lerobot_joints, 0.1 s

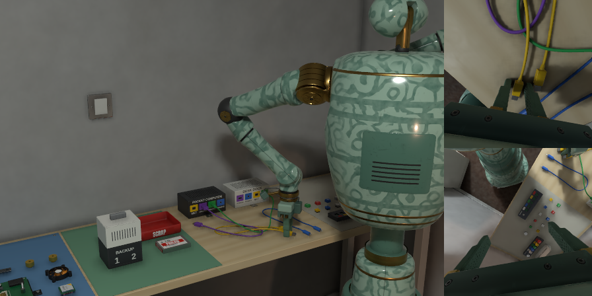R joints 119 1 -109 102 136 -80 115, 344 55 366, 0 0 -100, 0 100 0, 110. L joints 48 67 -123 120 34 -56 10, 143 322 12, 0 0 -100, 100 -9 0, 26. Torso joints 426. Base. Camera -1538 72 812, 92 27 -28, 27 -96 -1
{"right_j1.pos": 118.8, "right_j2.pos": 0.6, "right_j3.pos": -109.2, "right_j4.pos": 101.8, "right_j5.pos": 135.6, "right_j6.pos": -80.5, "right_j7.pos": 115.4, "right_grip.pos": 100, "left_j1.pos": 48.2, "left_j2.pos": 66.9, "left_j3.pos": -122.6, "left_j4.pos": 120.0, "left_j5.pos": 33.7, "left_j6.pos": -56.1, "left_j7.pos": 9.8, "left_grip.pos": 24, "t1.pos": 426.2, "forward.pos": 0.0, "left.pos": 0.0, "turn_left.pos": 0.0}

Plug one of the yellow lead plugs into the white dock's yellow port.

{"right_j1.pos": 118.8, "right_j2.pos": 0.5, "right_j3.pos": -109.1, "right_j4.pos": 101.8, "right_j5.pos": 135.6, "right_j6.pos": -80.5, "right_j7.pos": 115.4, "right_grip.pos": 100, "left_j1.pos": 48.2, "left_j2.pos": 66.7, "left_j3.pos": -122.6, "left_j4.pos": 119.7, "left_j5.pos": 33.7, "left_j6.pos": -55.9, "left_j7.pos": 9.8, "left_grip.pos": 0, "t1.pos": 426.1, "forward.pos": 0.1, "left.pos": 0.1, "turn_left.pos": 0.0}
